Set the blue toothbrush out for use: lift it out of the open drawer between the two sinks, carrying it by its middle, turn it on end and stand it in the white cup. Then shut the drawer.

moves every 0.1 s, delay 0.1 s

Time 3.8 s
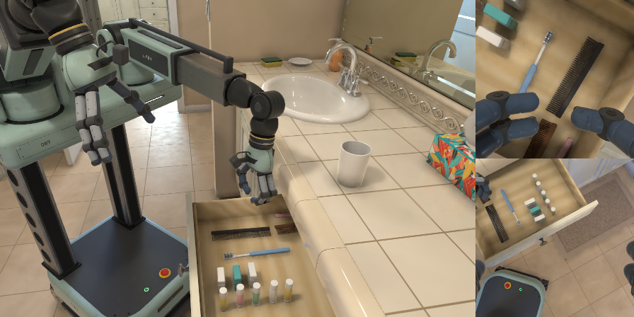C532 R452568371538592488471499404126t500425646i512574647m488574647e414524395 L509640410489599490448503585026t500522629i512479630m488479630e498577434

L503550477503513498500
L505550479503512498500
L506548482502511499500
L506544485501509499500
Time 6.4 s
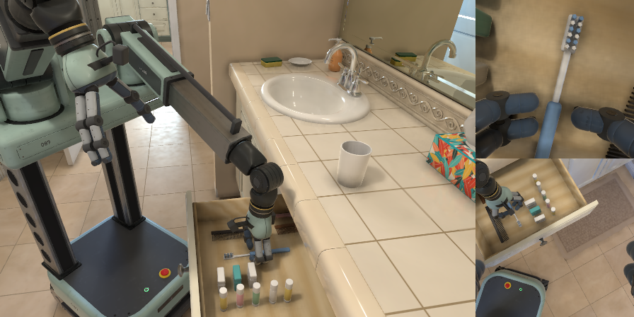C532 R452568371538592488471499404126t500425646i512574647m488574647e414524395 L511674399490599497466500594026t500522629i512479630m488479630e501605420

L499504500
L500499500
hold
Lm500499502
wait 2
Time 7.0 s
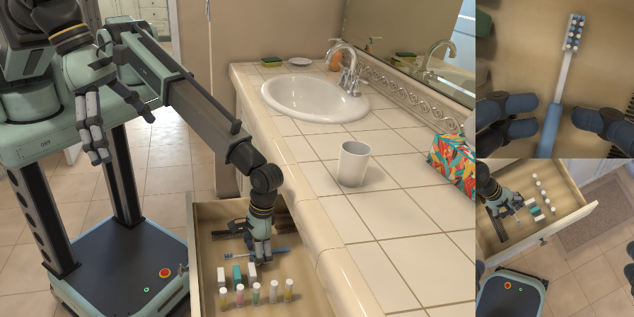C532 R452568371538592488471499404126t500425646i512574647m488574647e414524395 L511674399490599496466500594026t500522629i512479630m488480630e501605419

hold
Lt500498500i500501500m500500501
L500500501t500495500i500505500m500505500
Lt500495500
Lt500496500i500505500m500505500
Lt500497500i500505500m500505500
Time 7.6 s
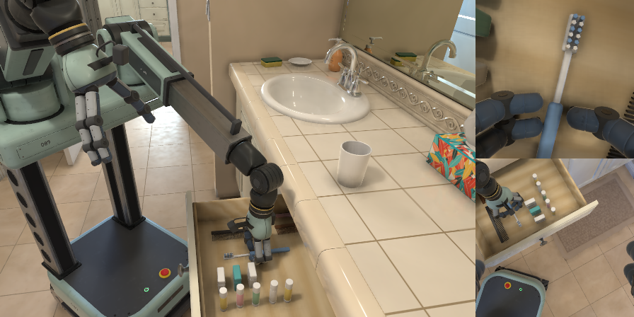C532 R452568371538592488471499404126t500425646i512574647m488574647e414524395 L511674399490599496466500594016t500517629i512484630m488484630e501605420

Li500505500m500505500
Lt500497500i500505500m500505500
Lt500502500i500505500m500499500
Li500505500
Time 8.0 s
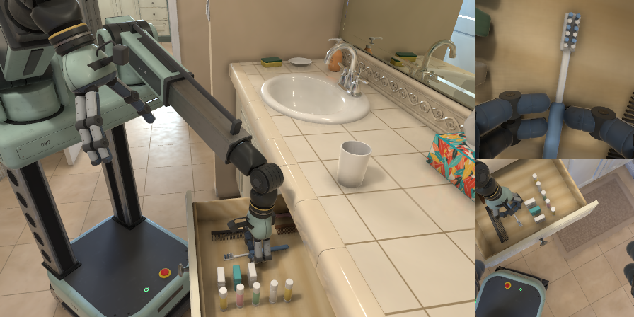C532 R452568371538592488471499404126t500425646i512574647m488574647e414524395 L511674399490599497466500594011t500516630i512489631m488487630e501605420

Lt500500499i500500499m500501500
Lt500495498i500501499m500503499
Lt500492497i500502498m500506498
Lt500491496i500505497m500506497
